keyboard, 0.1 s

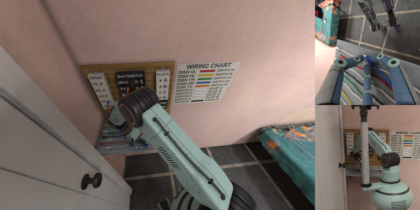R -82 678 336, 63 76 -17, -73 66 20, 19, tips 0 -17 146, 15 9 146, -15 9 146. Base. Head -25 43. Camera 1544, 0 69 73, 100 0 0

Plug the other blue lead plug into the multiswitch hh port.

> f2
